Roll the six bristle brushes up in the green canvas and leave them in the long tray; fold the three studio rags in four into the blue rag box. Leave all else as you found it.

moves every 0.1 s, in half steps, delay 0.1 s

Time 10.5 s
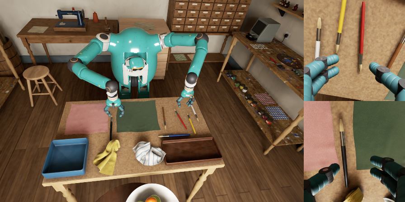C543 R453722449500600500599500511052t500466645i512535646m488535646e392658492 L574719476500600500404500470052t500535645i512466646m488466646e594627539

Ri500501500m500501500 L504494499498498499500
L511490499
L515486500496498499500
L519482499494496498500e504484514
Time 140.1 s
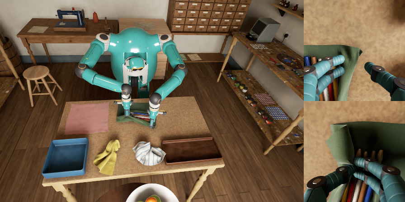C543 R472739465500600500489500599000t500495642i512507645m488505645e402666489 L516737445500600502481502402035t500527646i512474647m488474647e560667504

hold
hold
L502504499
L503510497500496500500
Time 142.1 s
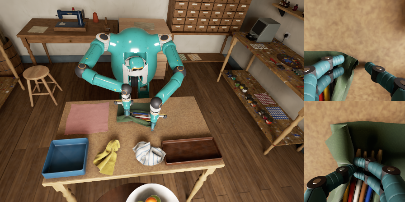C543 R472739465500600500489500599000t500495642i512507645m488505645e402666489 L518744445500600502487502401035t500527645i512474647m488474647e559671504

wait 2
L501506502t500498500i500502500m500502500
L501506504t500495499i500504499m500504499
L500506506t500491497i500507498m500507498
L502506509t500492498
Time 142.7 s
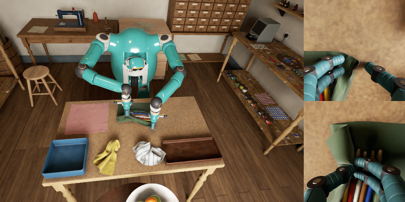C543 R472739465500600500489500599000t500495642i512507645m488505645e402666489 L518744445500600502486502401034t500526645i512475646m488476647e560671504

L502504507t500492498i500507499m500506499
L501502504t500497500i500504500m500503500
L501502504t500495499i500506499m500505499
L501502504t500495499i500506499m500505499
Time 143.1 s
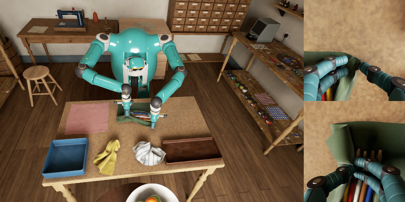C543 R472739465500600500489500599000t500495642i512507645m488505645e402666489 L518745446500600502486502401018t500517643i512481645m488483645e561671505

L500502506t500495499
L500502506i500504500m500503500
L501500504t500497500i500504500m500503500
L501500504t500497500m500503500
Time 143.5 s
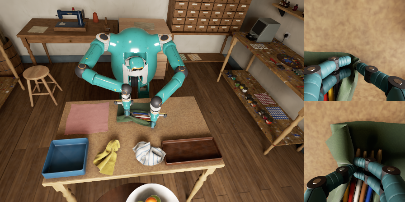C543 R472739465500600500489500599000t500495642i512507645m488505645e402666489 L518745448500600502487502401008t500512642i512487644m488487644e562671505

L501502504t500497500i500503500m500503500
L501502504t500497500i500503500m500503500
L501500504t500497499i500503500m500503500
Lt500497499i500503500
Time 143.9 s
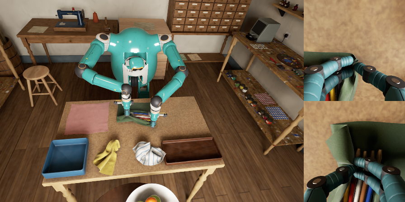C543 R472739465500600500489500599000t500495642i512507645m488505645e402666489 L518745449500600502486502401001t500509642i512490644m488491644e563671506

Lt500497500i500503500m500503500
Lt500497500
Li500503500
hold
Lt500499500i500502500m500501500
hold
Lt500498500i500502500m500502500
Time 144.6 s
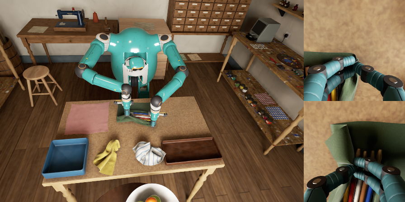C543 R472739465500600500489500599000t500495642i512507645m488505645e402666489 L518745449500600502487502401000t500506643i512493645m488493645e564671506

Lt500496499i500504499m500504499
Li500505499
L500502500t500495498m500505499
hold
Li500505498
L500502500t500494498m500505498
hold
Li500506498
hold
Lt500494497
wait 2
L499496502500498500500
L499490502498496499500
L499482502498494499500m500505498
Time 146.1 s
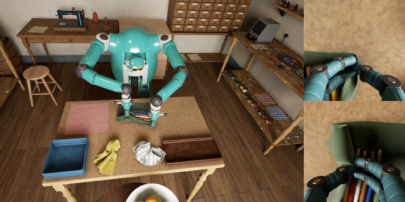C543 R472739465500600500489500599000t500495642i512507645m488505645e402666489 L518744449500600502488502401000t500505643i512494645m488495645e565670506

L499480504498492499500
L498482506498492499500
L498484506498494499500
L498486506498494499500
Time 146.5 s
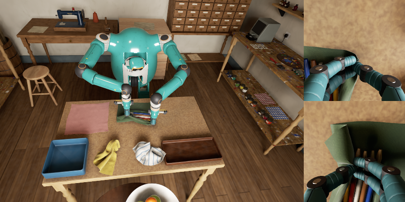C543 R472739465500600500489500599000t500495642i512507645m488505645e402666489 L518740450500600500493500400000t500504643i512495645m488497644e567668506

L500488508500494500500t500495498i500505498
L501490513500494500500m500504499
L500490515500494500500
L499490516502494501500
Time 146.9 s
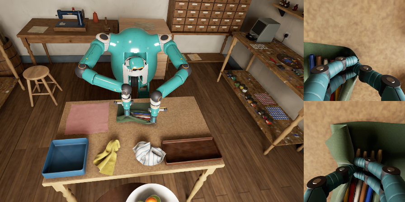C543 R472739464500600500489500599000t500495642i512507645m488505645e402666489 L518738452500600499497499400000t500504643i512497645m488497645e569667507

L499492516502494501500t500495498
L499494516500494500500
L501498517500496500500
L501500517500496500500i500505499
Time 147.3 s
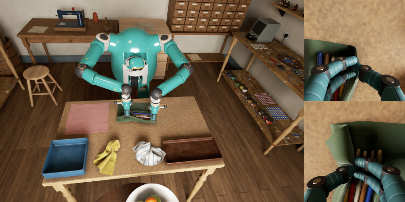C543 R472739465500600500489500599000t500495642i512507645m488505645e402666489 L518736456500600500501500400000t500503643i512497645m488497645e571666507

L499500516500494500500t500494498m500505498
L499502518500494500500i500505498
L501504519502494501500t500494497
L501504519502494501500t500494497i500506498m500506498
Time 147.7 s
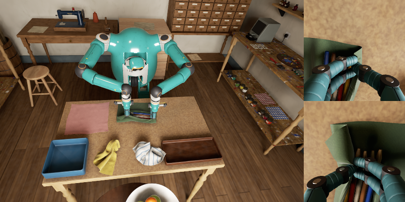C543 R472739465500600500489500599000t500495642i512507645m488505645e402666489 L518736459500600499505499400000t500503644i512497645m488497645e574666509

L501504519500494500500
L499504518500496500500t500494497
L499504516500496500500
L501502513t500493497m500506497
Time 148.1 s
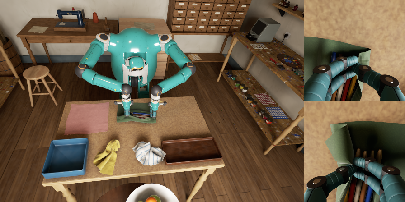C543 R472739465500600500489500599000t500495642i512507645m488505645e402666489 L518737463500600500509500400000t500503643i512498646m488497646e576666510

L501502511500498500500
hold
Li500506497
hold
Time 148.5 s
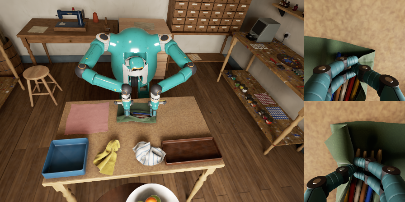C543 R472739465500600500489500599000t500495642i512507645m488505645e402666489 L518737466500600500511500401000t500503644i512498646m488497646e577667511

hold
R499496502 L499498502
R499494504 L501494504
R499492504 L502490507
R498492506 L502488509
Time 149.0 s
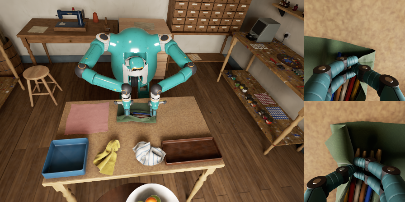C543 R472738465500600500489500599000t500495642i512507645m488505645e402666489 L518737466500600500511500401000t500503644i512498646m488497646e578666511

R496492507 L499488510
R496492507 L501490511
R498494508 L501492511
R500496508 L501494511
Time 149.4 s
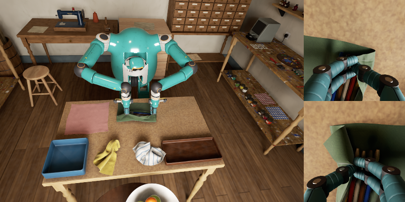C543 R471737466500600500489500599000t500495642i512507645m488505645e401665490 L519734468500600500511500401000t500503644i512498646m488497646e580665512

R500498508 L499498510
R498500508 L499500512
R497500510 L501500513
R497500512 L501502513
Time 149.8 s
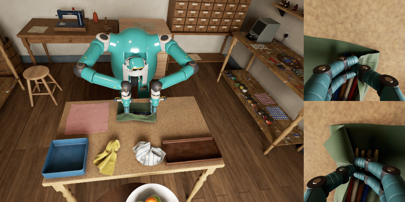C543 R471736468500600500489500599000t500495642i512507645m488505645e400665490 L519734471500600500511500401000t500503644i512498646m488497646e580665512

R497500510 L500502515
R497502510 L501502513
R500502508 L499502510
R500500506 L498502508
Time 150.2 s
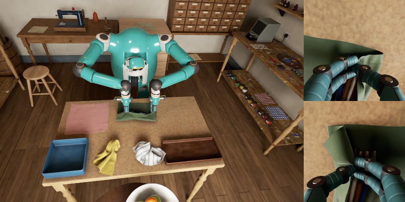C543 R470736470500600500489500599000t500495642i512507645m488505645e399665490 L519734473500600500511500401000t500503644i512498646m488497646e582665513

R499500504
hold
R500500500
hold
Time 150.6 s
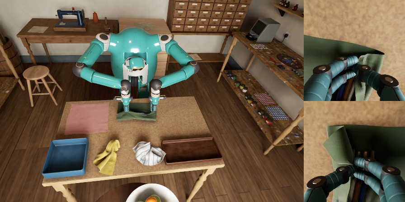C543 R470736471500600500489500599000t500495642i512507645m488505645e399665490 L519734474500600500511500401000t500503644i512498646m488497646e582665513

hold
hold
hold
hold
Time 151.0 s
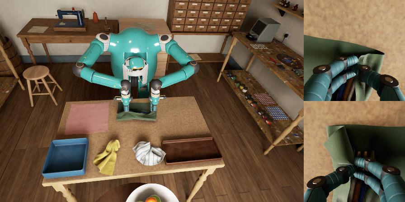C543 R470736471500600500489500599000t500495642i512507645m488505645e399665490 L519734474500600500511500401000t500503644i512498646m488497646e582665513

hold
R499502502 L501500504
R499502504 L500502508
R498504508 L499504512
R498504508 L498506514
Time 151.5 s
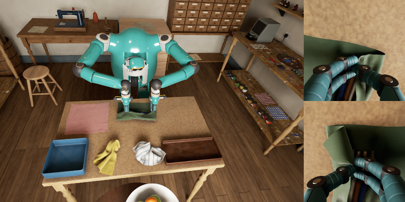C543 R470737471500600500489500599000t500495642i512507645m488505645e399665490 L519734475500600500511500401000t500503644i512498646m488497646e582665514

R498506508 L500506515
R498506508 L500504515
R498506508 L500504515
R498504508 L499506512
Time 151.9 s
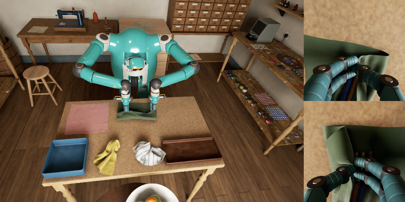C543 R470738473500600500489500599000t500495642i512507645m488505645e398666491 L518736479500600500511500401000t500503644i512498646m488497646e584666515

R498504508 L499508512
R498506506 L499508510
R498506506 L499508510
R500506508 L499508510
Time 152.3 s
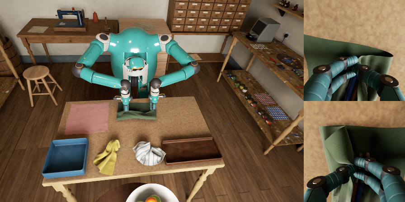C543 R470739475500600500489500599000t500495642i512507645m488505645e397666491 L518737481500600500511500401000t500503644i512498646m488497646e584666515

R498506508 L499508510
R498506506 L499508510
R498506506 L498508508
R500506506 L498508506
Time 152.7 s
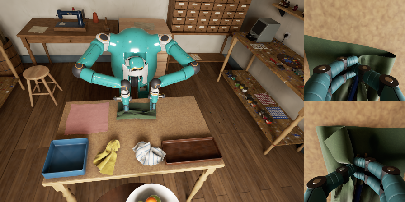C543 R469740476500600500489500599000t500495642i512507645m488505645e397667491 L518739483500600500511500401000t500503644i512498646m488497646e585667516

R498504506 L498508506
R499502504 L498506506
hold
L500500500
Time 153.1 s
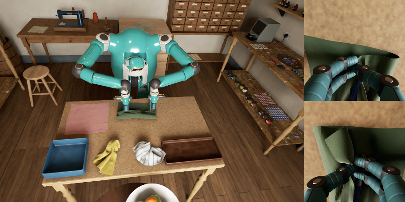C543 R469741477500600500489500599000t500495642i512507645m488505645e397668491 L518740484500600500511500401000t500503644i512498646m488497646e585668516

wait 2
Rt500512494i500489495m500490495
Rt500504498i500495498m500496498
R499498502t500493502i500505501m500506501
Rt500489503i500508502m500509502
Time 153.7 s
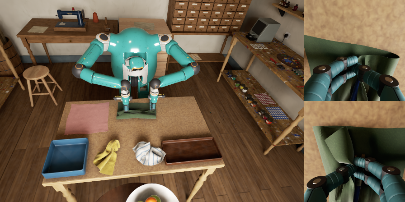C543 R469741477500600500489500599000t500494642i512507645m488506645e397668491 L518740484500600500511500401000t500503644i512498646m488497646e585668516

Rt500488504i500509502m500510502
Rt500493502i500506501m500506501
Ri500502500
hold
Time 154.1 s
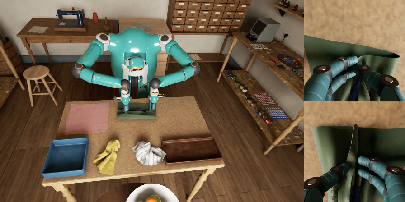C543 R469741477500600500489500599014t500484646i512515647m488515647e397668491 L518740484500600500511500401000t500503644i512498646m488497646e585668516

Rt500497500i500503500m500503500
R499498502
hold
hold
R502498501t500497500i500504500m500504500
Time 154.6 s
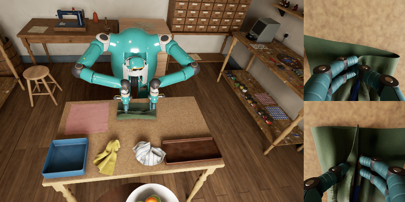C543 R469740478500600500489500599019t500481646i512517647m488518647e396667491 L518740484500600500511500401000t500503644i512498646m488497646e585668516

R502494499500502500500t500497500
R505492497500504500500t500494500i500506500m500506500
R505492497500504500500
R505492497500504500500t500494500i500506500m500506500
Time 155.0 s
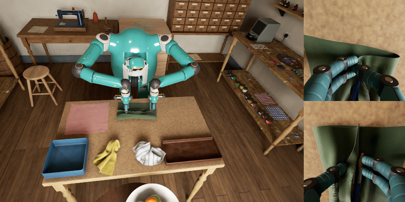C543 R470739477500600500491500600028t500477646i512522647m488522647e397667491 L518740484500600500511500401000t500503644i512498646m488497646e585668516

R505492497500504500500
R505492497500504500500t500494500i500506500m500506500
R505490497500504500500
R505490497t500494500i500506500m500506500
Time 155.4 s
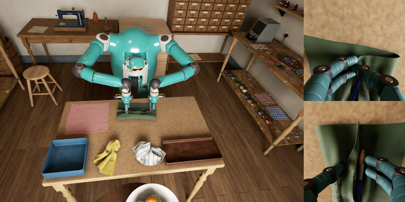C543 R471737477500600500494500600040t500471646i512528647m488528647e398666491 L518740484500600500511500401000t500503644i512498646m488497646e585668516

R505492497500504500500
R505494497t500494500i500506500m500506500
R505496497500502500500
R505500497500502500500t500494500i500506500m500506500
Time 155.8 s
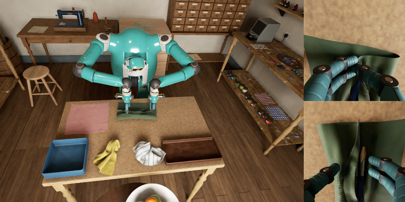C543 R472736476500600500496500600051t500465646i512533647m488533647e399665490 L518740484500600500511500401000t500503644i512498646m488497646e585668516

R504500499
R504500499500502500500t500494500i500506500m500506500
R505500497500504500500
R503500497t500494500i500506500m500506500
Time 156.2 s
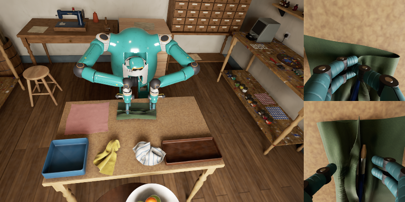C543 R473736476500600500498500600063t500459646i512539647m488539647e400665490 L518740484500600500511500401000t500503644i512498646m488497646e585668516

R503500497500502500500
R505500497500502500500t500495500i500506500m500506500
R505500497500502500500t500496500
R504500499500502500500t500494500i500506500m500506500
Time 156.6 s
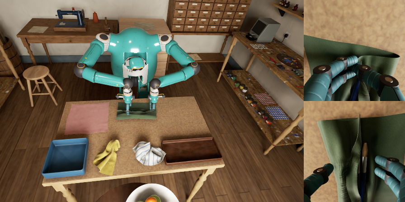C543 R474736475500600500500500600074t500454646i512545647m488545647e401666490 L518740484500600500511500401000t500503644i512498646m488497646e585668516

R504500499500502500500
R505500497500502500500t500494500i500506500m500506500
R505500497500502500500
R505500497500504500500t500495500i500506500m500506500
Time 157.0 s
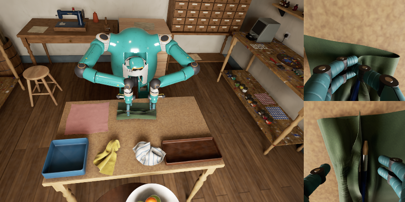C543 R475736475500600500501500600086t500448646i512551647m488551647e402666489 L518740484500600500511500401000t500503644i512498646m488497646e585668516

R505500497
hold
hold
hold
hold
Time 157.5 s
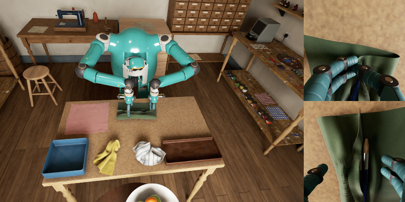C543 R475736474500600500503500600094t500444646i512555647m488555647e403666489 L518740484500600500511500401000t500503644i512498646m488497646e585668516

R501506496
R500512494500502500500
R498516493
R498516493
R500514494
